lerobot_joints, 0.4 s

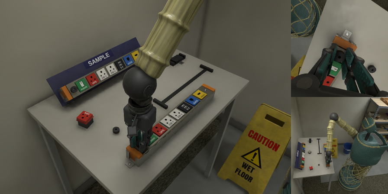R joints 133 7 37 120 -57 -37 159, 577 21 925, -1 0 -100, 99 11 -1, 22. Torso joints 653. Base. Camera 278 399 1523, 45 -61 -65, -79 -61 2
{"j1.pos": 132.7, "j2.pos": 6.7, "j3.pos": 36.8, "j4.pos": 119.8, "j5.pos": -57.3, "j6.pos": -36.7, "j7.pos": 158.5, "grip.pos": 20, "t1.pos": 652.6, "forward.pos": 0.0, "left.pos": 0.0, "turn_left.pos": 0.0}

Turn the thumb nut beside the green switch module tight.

{"j1.pos": 127.9, "j2.pos": 12.2, "j3.pos": 42.7, "j4.pos": 119.7, "j5.pos": -65.1, "j6.pos": -43.9, "j7.pos": 124.7, "grip.pos": 30, "t1.pos": 652.3, "forward.pos": 0.0, "left.pos": 0.0, "turn_left.pos": 0.0}
